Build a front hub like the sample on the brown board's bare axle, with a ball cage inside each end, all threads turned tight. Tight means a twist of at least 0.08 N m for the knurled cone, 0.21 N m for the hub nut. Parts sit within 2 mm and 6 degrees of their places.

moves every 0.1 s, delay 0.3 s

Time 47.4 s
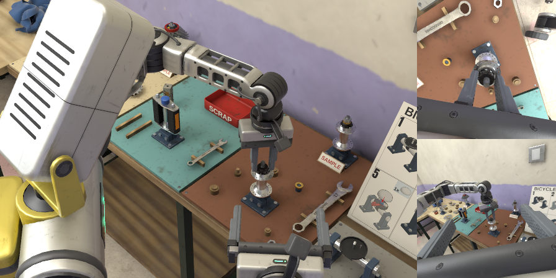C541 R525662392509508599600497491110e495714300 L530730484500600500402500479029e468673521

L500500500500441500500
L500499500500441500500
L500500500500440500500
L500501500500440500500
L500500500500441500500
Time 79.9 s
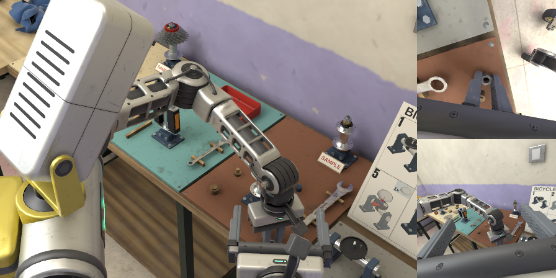C541 R525662392509508599600497491110e495714300 L534759452500600500404500473016e488686504

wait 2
L500491500
L500481501500499500500
L499474504500492500500
L499473508500484500500
L499475510500474500500
L498480511500465500500
L498484510500462500500
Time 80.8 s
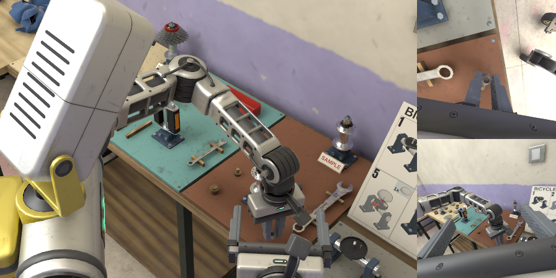C541 R525662392509508599600497491110e495714300 L534751453500600500406500465016e487683505

L499487510500462500500
L499488510500461500500
L499488510500461500500e494492506
L499489510500462500500
L499490510500462500500
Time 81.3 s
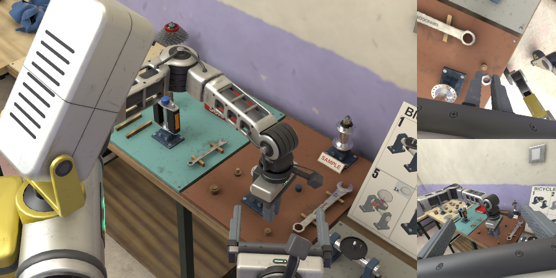C541 R525662392509508599600497491110e495714300 L533741459500600500447500415016e483679510

L499490509500461501500
L498490509500461501500
L498490509500461500500
L499490509500462500500
L499490510500462500500
